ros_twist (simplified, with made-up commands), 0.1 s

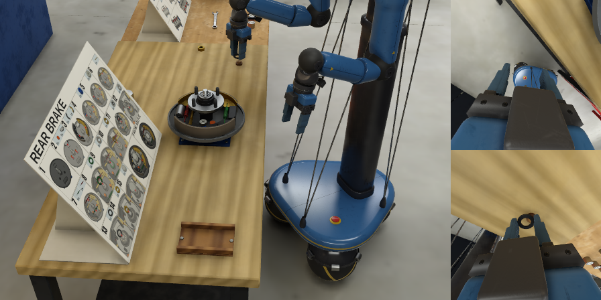R 334 -287 918, 1 -1 -100, 28 -96 1, 34. L 401 244 949, 21 2 -98, 9 -100 0, 65. Base. Camera 1225 1487 2038, -33 -70 -63, -90 43 -1

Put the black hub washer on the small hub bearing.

right_twist: {linear: {x: 0.173, y: 0.194, z: 0.091}, angular: {x: -0.02, y: -0.34, z: 0.16}}
right_gripper: {position: 0.000}
left_twist: {linear: {x: 0.000, y: 0.000, z: 0.000}, angular: {x: 0.00, y: 0.00, z: 0.00}}
left_gripper: {position: 0.065}
cmd_vel: {linear: {x: 0.000, y: 0.000}, angular: {z: 0.00}}
